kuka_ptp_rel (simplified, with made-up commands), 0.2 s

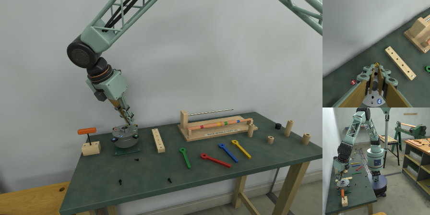R joints 31 46 76 -26 66 117, 725 -570 995, -29 -29 -91, -71 71 0, 9. Torso joints 75. Base. Camera 699 93 1325, -17 -90 -40, -98 21 -4

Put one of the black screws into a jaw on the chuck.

PTP_REL {A1 0.00, A2 0.24, A3 0.17, A4 -0.08, A5 -0.36, A6 0.19}
GRIP(8.0)
